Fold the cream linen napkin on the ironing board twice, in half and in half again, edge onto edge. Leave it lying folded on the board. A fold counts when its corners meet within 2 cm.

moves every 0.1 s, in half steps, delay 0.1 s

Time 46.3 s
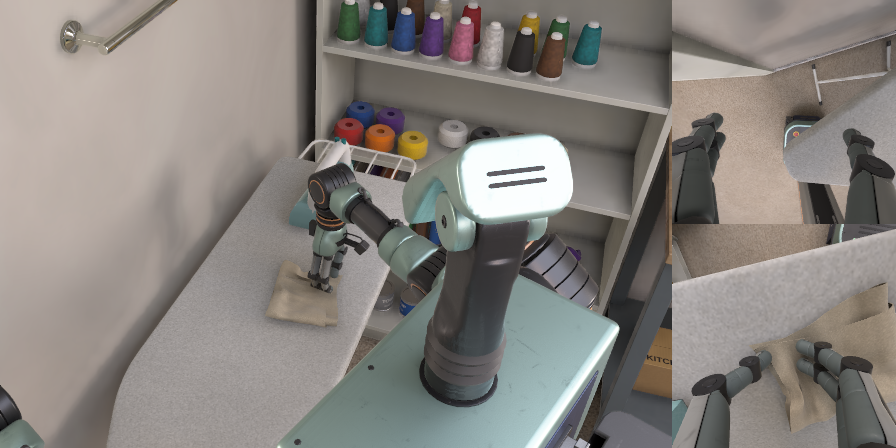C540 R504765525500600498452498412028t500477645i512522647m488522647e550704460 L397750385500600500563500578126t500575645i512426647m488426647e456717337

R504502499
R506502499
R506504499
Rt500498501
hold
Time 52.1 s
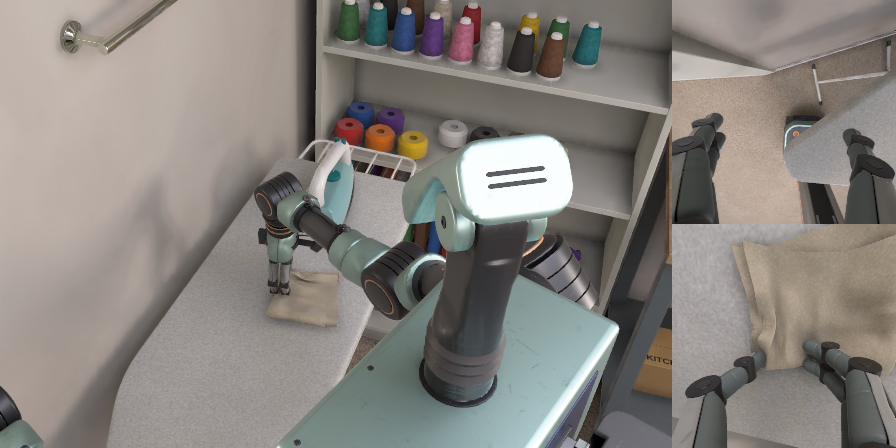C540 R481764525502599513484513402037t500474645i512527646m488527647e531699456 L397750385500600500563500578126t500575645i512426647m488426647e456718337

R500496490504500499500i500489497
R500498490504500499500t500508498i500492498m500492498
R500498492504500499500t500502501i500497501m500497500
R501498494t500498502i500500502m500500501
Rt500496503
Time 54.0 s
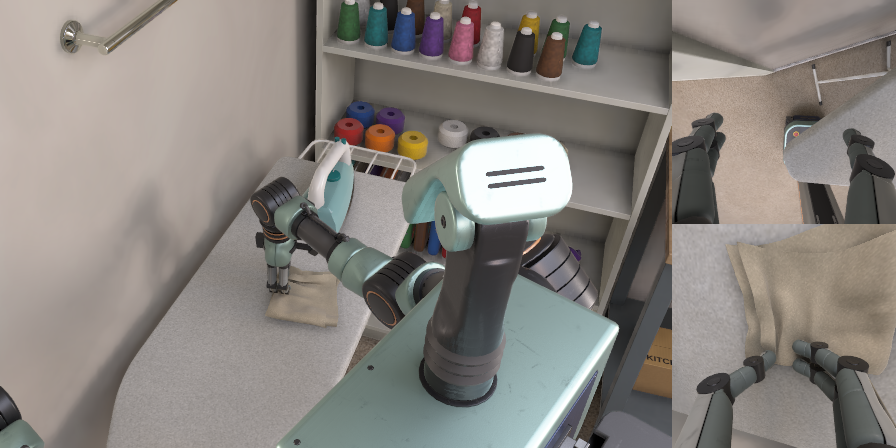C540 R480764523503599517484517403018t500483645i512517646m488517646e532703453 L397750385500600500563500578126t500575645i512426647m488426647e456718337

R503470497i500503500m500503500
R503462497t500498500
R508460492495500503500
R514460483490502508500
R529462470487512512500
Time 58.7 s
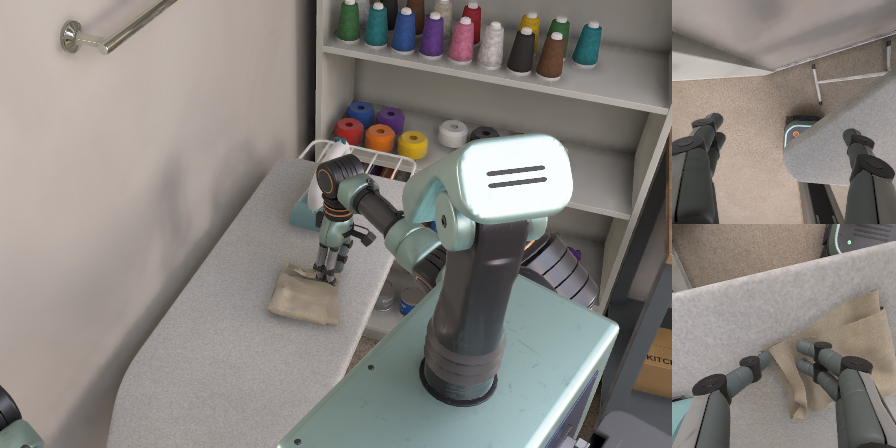C540 R506760527497600496452495413026t500478645i512521647m488521647e552702462 L397750385500600500563500578126t500575645i512426647m488426647e456717337

R484454453507488497500
R477460429505480497500
R472478414502476498500
R472500416498478500500
R478512434498484502500
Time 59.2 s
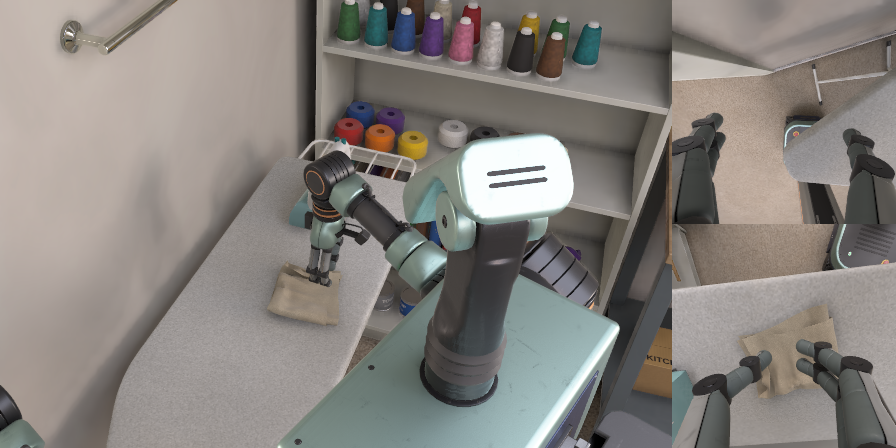C540 R502751515500600500461500408026t500478645i512521647m488521647e555709456 L397750385500600500563500578126t500575645i512426647m488426647e456717337

R486516460498492502500
R494510480
R500504492
hold
hold
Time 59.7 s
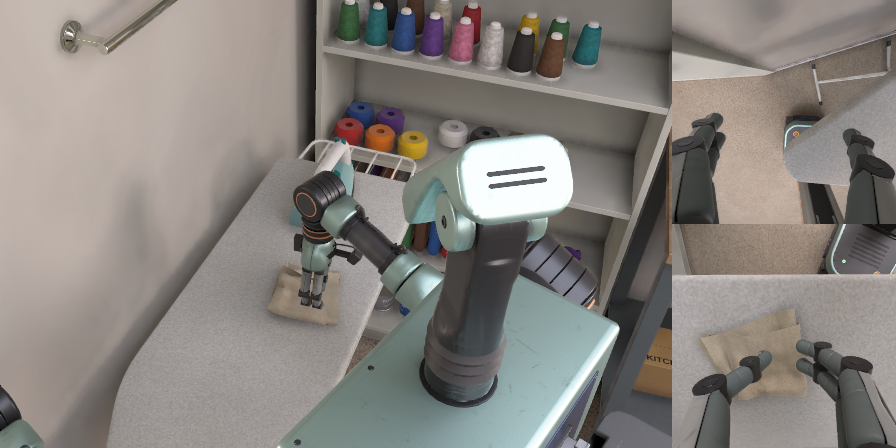C540 R498754503499600499471499404026t500478645i512521647m488521647e555714450 L397750385500600500563500578126t500575645i512426647m488426647e456717337

R508496520500504500500
R515498544500508500500
R520506566498514502500
R525514573498518502500
R522522560498514502500
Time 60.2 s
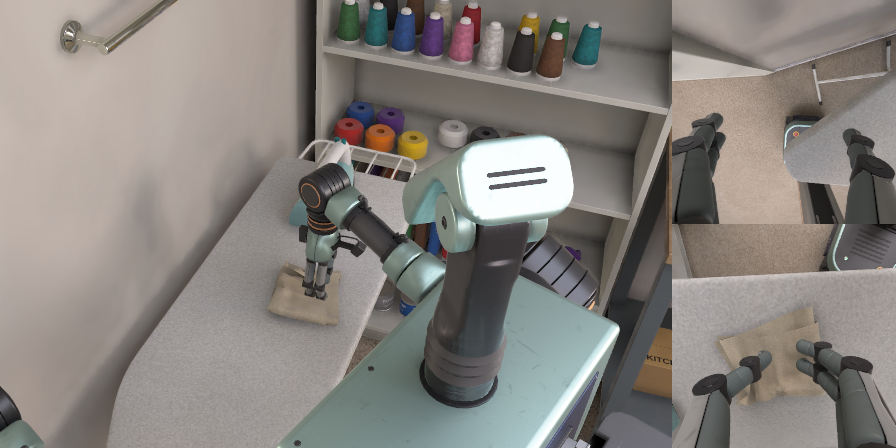C540 R500754509499600498467498406026t500478645i512521647m488521647e554710455 L397750385500600500563500578126t500575645i512426647m488426647e456717337

R516530540498510502500
R508534520
R503532505
R501522496
R501510496
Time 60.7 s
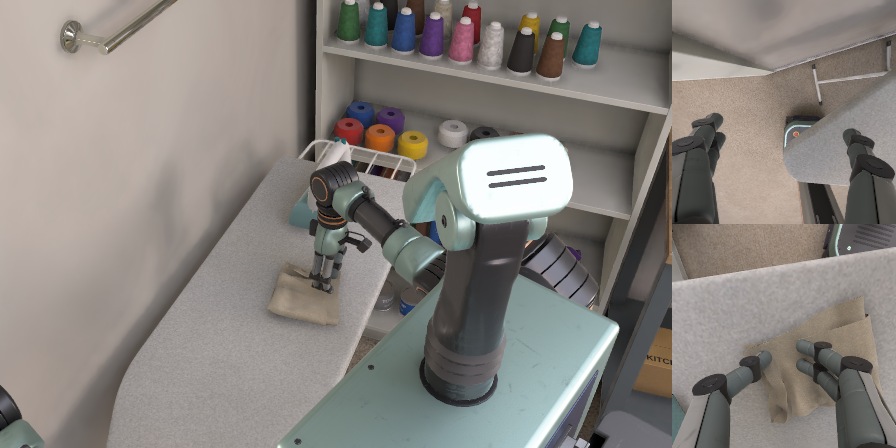C540 R504763522498600495457495410026t500478645i512521647m488521647e552705460 L397750385500600500563500578126t500575645i512426647m488426647e456717337

R504502501500500500500
R507498508
R508498510
R508498508
R507498504
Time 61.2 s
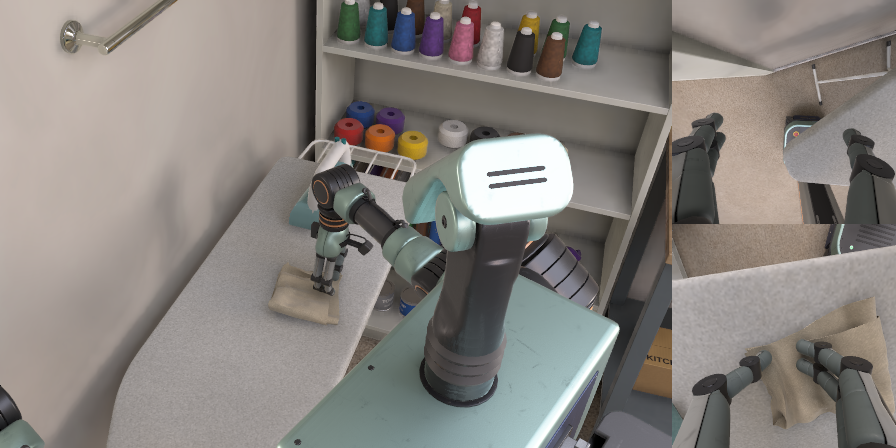C540 R505765524498600495458495410026t500478645i512521647m488521647e551704460 L397750385500600500563500578126t500575645i512426647m488426647e456717337

R504496501
hold
R502498498
hold
hold
R500482498t500495500i500504500m500504500
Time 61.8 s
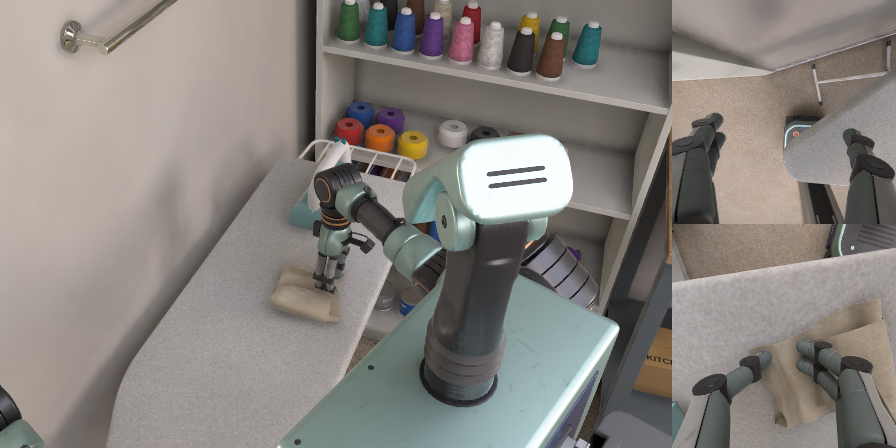C540 R506765525498600495458495410026t500478645i512521647m488521647e551704461 L397750385500600500563500578126t500575645i512426647m488426647e456717337

R498466498t500485500i500512500m500513500
R490456500501496506500t500482500i500516500m500517500
R477458503504490511500t500487500
R459464511505482515500t500494500
R441472516506476520500m500503500
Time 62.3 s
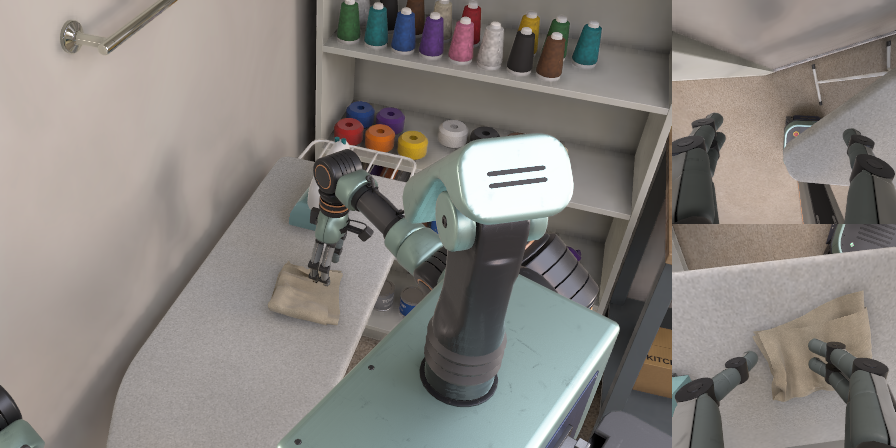C540 R502757526493600497462495407058t500461646i512536647m488536647e552703462 L397750385500600500563500578126t500575645i512426647m488426647e456717337

R433486518506474520500
R435500516506476520500
R448512513505484515500
R463522508504492511500
R483530502503496507500
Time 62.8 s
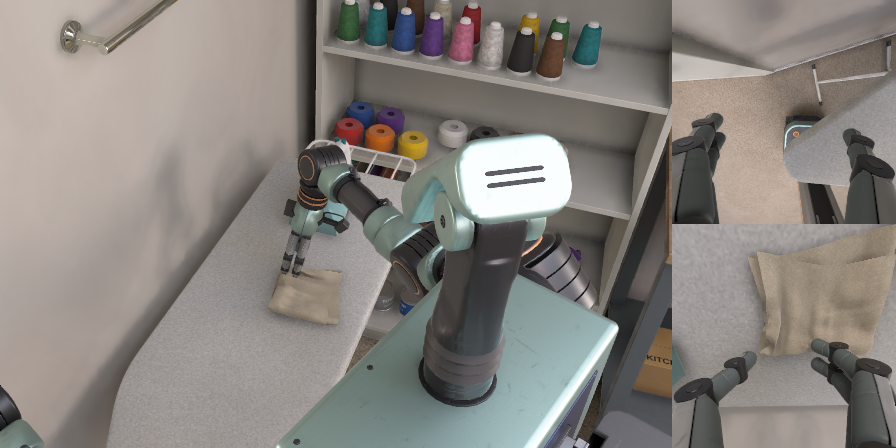C540 R486756530478598498482494402060t500461646i512537647m488538647e543697464 L397750385500600500563500578126t500575645i512426647m488426647e456717337

R496534499
R503530497
R503518497
R503510497
R500504498
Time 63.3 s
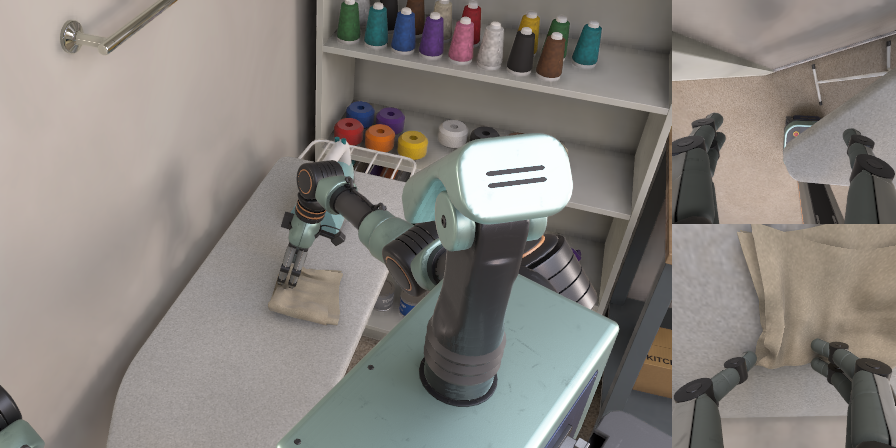C540 R484764531475597498484494402060t500461646i512537647m488538647e539695464 L397750385500600500563500578126t500575645i512426647m488426647e456718337

R501502496
hold
hold
hold
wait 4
R500496492502498500500t500505500i500495500m500495500
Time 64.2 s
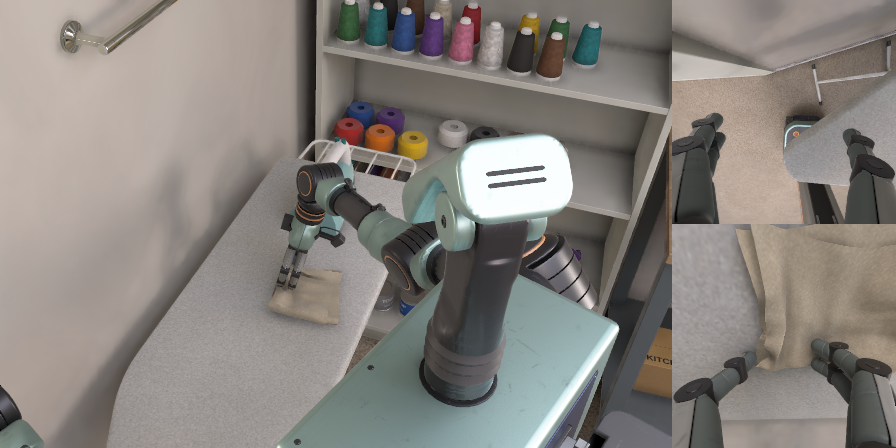C540 R484765531475597499484494402060t500461646i512537647m488538647e539695464 L397750385500600500563500578126t500575645i512426647m488426647e456717337

R498496489502494500500
R499496487502492500500t500505500i500495500m500495500
R498494489504492501500t500505500i500495500m500495500
R498496489502492500500t500505500i500495500m500495500
R498496491502492500500t500506499i500496499m500496499
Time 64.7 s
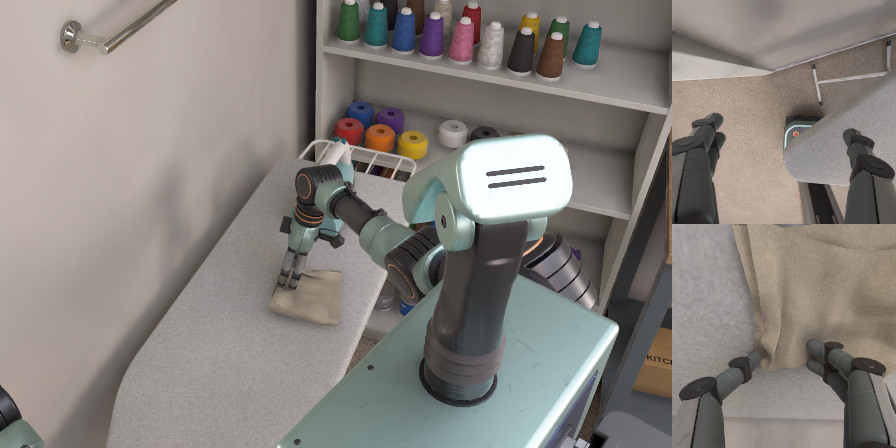C540 R483765529475597499489497401048t500467646i512531647m488532647e540697463 L397750385500600500563500578126t500575645i512426647m488426647e456717337

R500496492t500511497i500491498m500491498
R501496494500498500500t500515496i500488497m500488497
R501498496500498500500t500511497i500491498m500491498
Rt500504500i500495500m500495500
Rm500499501
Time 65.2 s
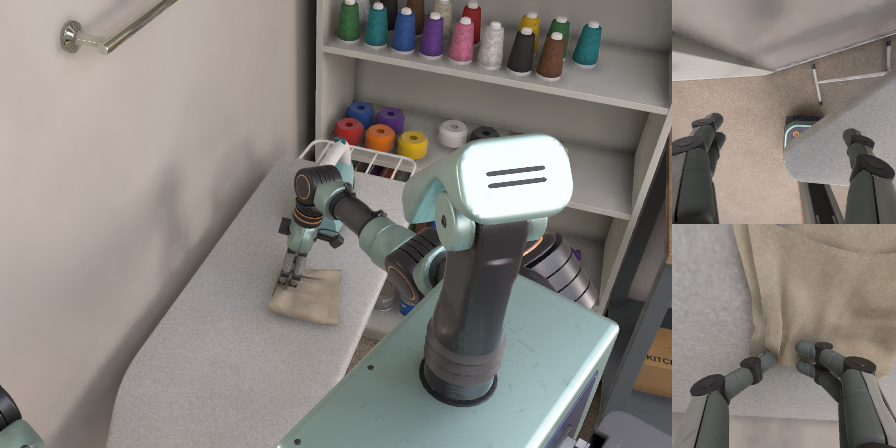C540 R483765528475597499493497400021t500482642i512520644m488520644e540698462 L397750385500600500563500578126t500575645i512426647m488426647e456717337

R501496496t500498502i500500501
Rt500498502m500501501
R503496497t500498501i500501501
R503492497t500493501i500506501m500506501
R503486497t500484501i500516501m500515501
R501478496t500478501i500522501m500521501
R500470498m500518500
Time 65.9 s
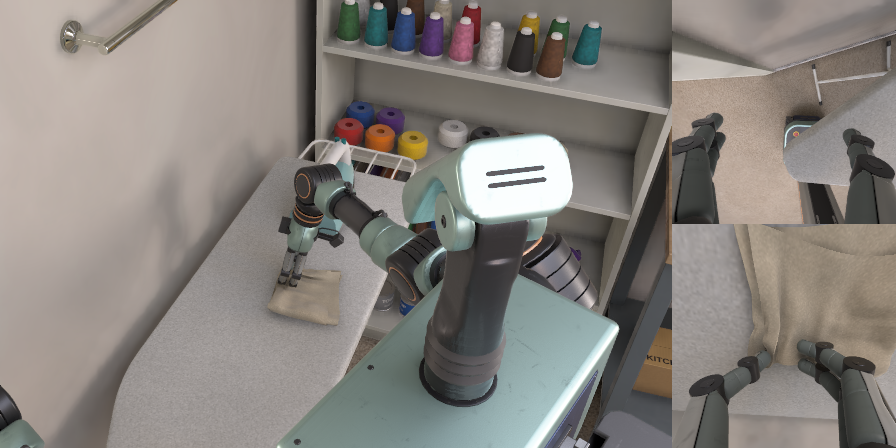C540 R483764528475597499493497400034t500474645i512525646m488525646e541698462 L397750385500600500563500578126t500575645i512426647m488426647e456717337

R500464498i500511500m500511500
R503460497
R507454485502506500500t500498500
R514450472502514498500
R525452452498524500500
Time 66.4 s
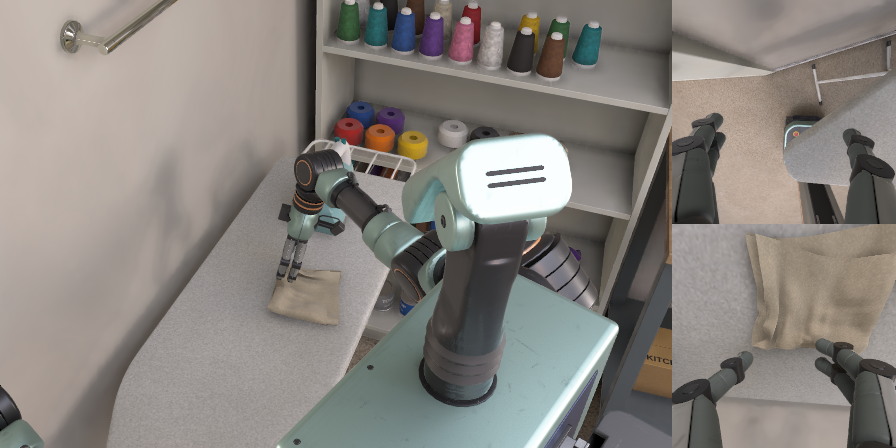C540 R483754528475597500491498400069t500457646i512542647m488543647e544700462 L397750385500600500563500578126t500575645i512426647m488426647e456717337

R533456434494534501500
R540466421492540500500
R544474413489542502500
R543484415489538502500
R540490421489532502500
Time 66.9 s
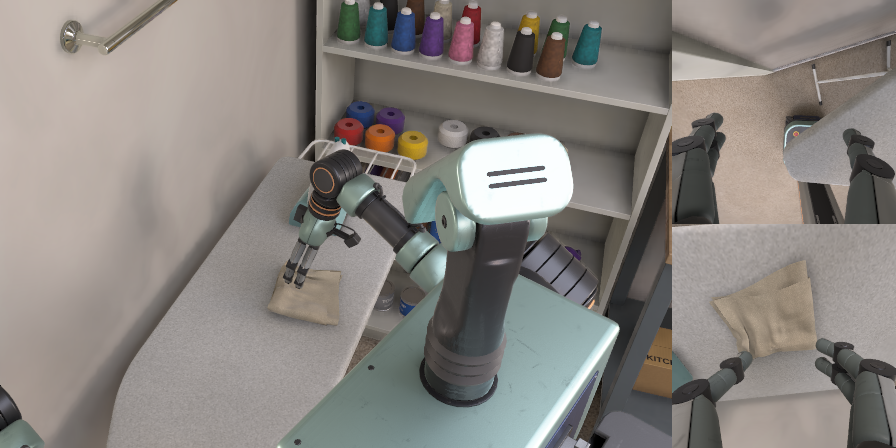C540 R492744510475597503461493408070t500456646i512543647m488543647e563710456 L397750385500600500563500578126t500575645i512426647m488426647e456717337

R533494436492520500500
R525498452
R514500474498502500500
hold
R500498498
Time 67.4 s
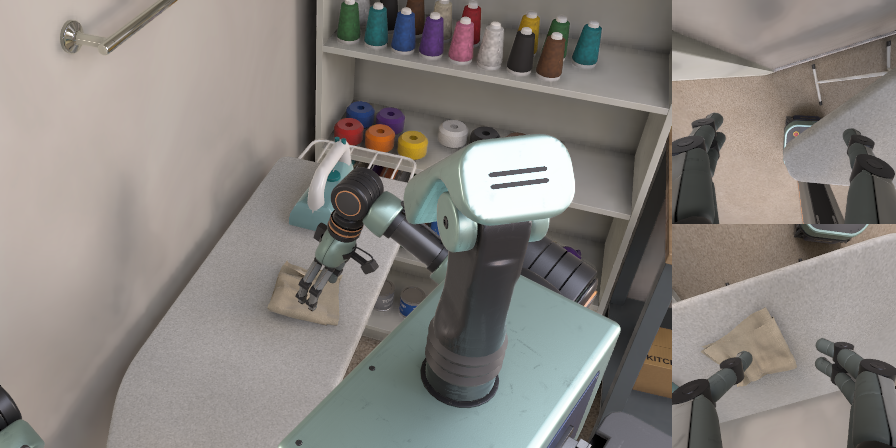C540 R500743495476597503447489416070t500456646i512543647m488543647e577712452 L397750385500600500563500578126t500575645i512426647m488426647e455717337

hold
hold
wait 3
R500498500
hold
hold
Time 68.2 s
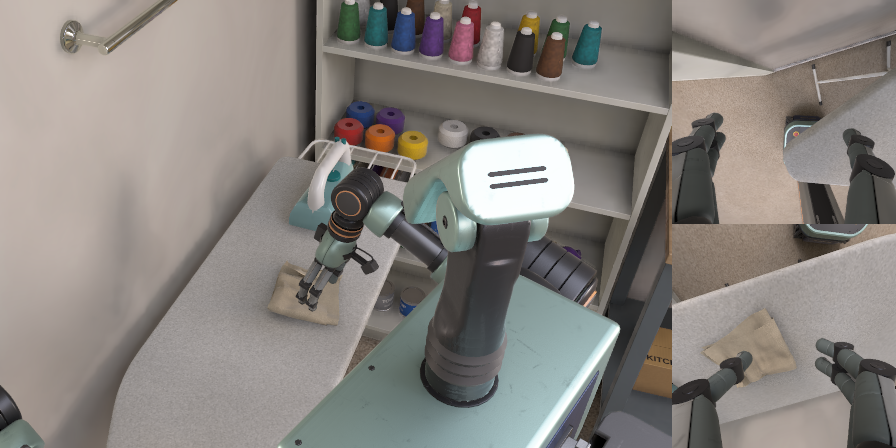C540 R500743495476597502447489416070t500456646i512543647m488543647e577712452 L397750385500600500563500578126t500575645i512426647m488426647e456717337

hold
hold
hold
hold
hold
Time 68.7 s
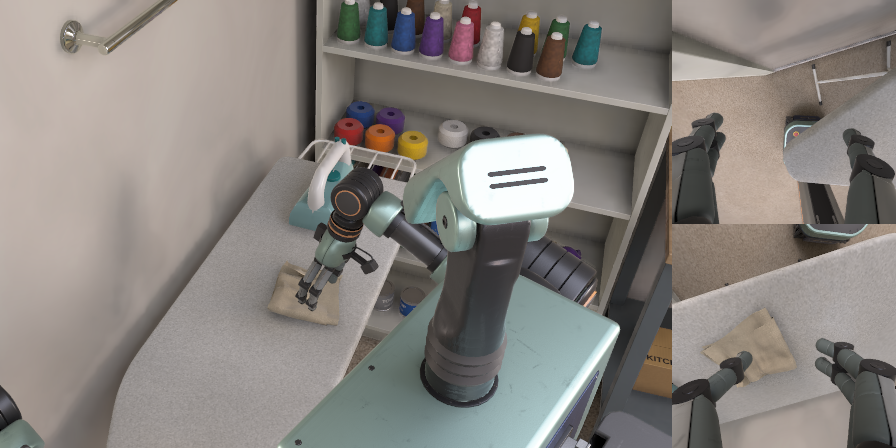C540 R500743496476597502447489416070t500456646i512543647m488543647e577712452 L397750385500600500563500578126t500575645i512426647m488426647e456717337

hold
hold
hold
hold
hold
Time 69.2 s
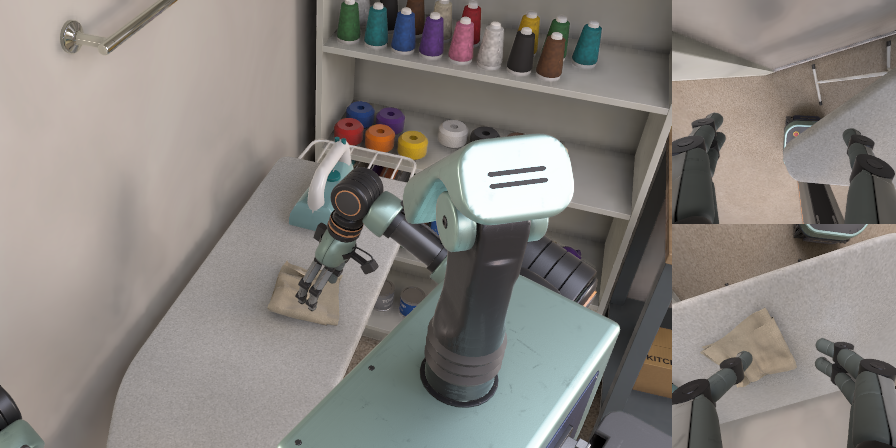C540 R500743496476597502447489416070t500456646i512543647m488543647e577712452 L397750385500600500563500578126t500575645i512426647m488426647e456717337

done
